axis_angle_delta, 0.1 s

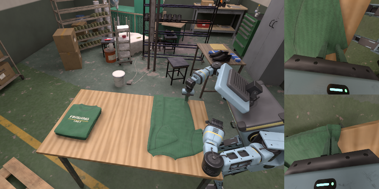R 414 -398 15, 0 1 -100, -100 0 0, 3. L 294 78 24, -1 0 -100, -100 -1 1, 27. Base. Camera 706 783 1045, 10 -75 -65, -99 -14 1

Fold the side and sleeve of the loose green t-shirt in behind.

right position: 0.0 -0.1 -0.3; rotation: -0.86 -0.13 -0.49 0.1; gripper: 0.3
left position: -0.3 -0.2 0.4; rotation: 1.00 0.08 0.03 0.3; gripper: 4.0
base: 0.0 0.0 0.0
